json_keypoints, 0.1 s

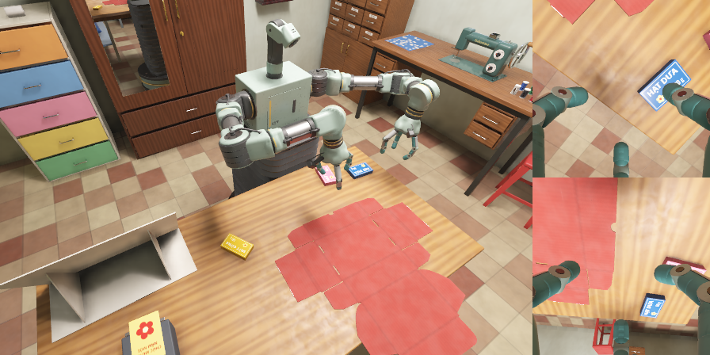R 481 -35 188, 8 23 -97, -86 51 5, 82, tips 0 -55 147, 40 23 147, -40 23 147. L 477 291 148, 5 -22 -97, -36 -91 19, 82, tips 0 55 147, 40 -23 147, -40 -23 147. Base. Camera 942 -610 876, -59 37 -71, 53 85 1
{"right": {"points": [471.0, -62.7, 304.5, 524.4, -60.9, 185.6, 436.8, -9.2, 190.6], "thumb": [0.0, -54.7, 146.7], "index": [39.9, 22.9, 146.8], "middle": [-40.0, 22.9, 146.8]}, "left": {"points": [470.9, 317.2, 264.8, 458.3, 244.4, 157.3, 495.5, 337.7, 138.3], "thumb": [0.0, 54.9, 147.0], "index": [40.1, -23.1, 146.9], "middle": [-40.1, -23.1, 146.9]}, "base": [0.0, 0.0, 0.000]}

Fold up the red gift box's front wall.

{"right": {"points": [485.7, -74.5, 278.4, 538.3, -40.8, 165.9, 446.1, -29.3, 164.6], "thumb": [0.0, -46.2, 146.7], "index": [36.3, 20.8, 146.8], "middle": [-36.3, 20.8, 146.8]}, "left": {"points": [489.4, 298.9, 250.1, 471.6, 222.9, 147.8, 518.8, 299.1, 124.9], "thumb": [0.0, 45.8, 147.0], "index": [36.4, -21.2, 146.9], "middle": [-36.4, -21.3, 146.9]}, "base": [0.0, 0.2, 0.000]}
